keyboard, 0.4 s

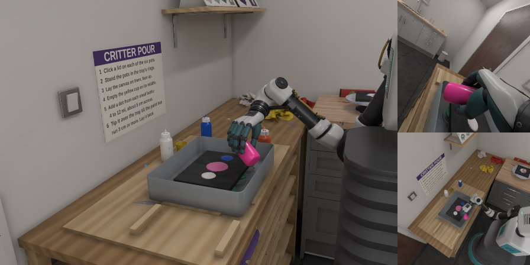R 129 394 985, -24 90 -37, -57 -44 -70, 43, tips 15 17 124, 21 75 125, 4 74 125, -12 71 122, -27 72 109. Base. Camera 568, -1 32 95, 100 4 0

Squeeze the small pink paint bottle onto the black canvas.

> a1 f11 s1 k22 l15 x15
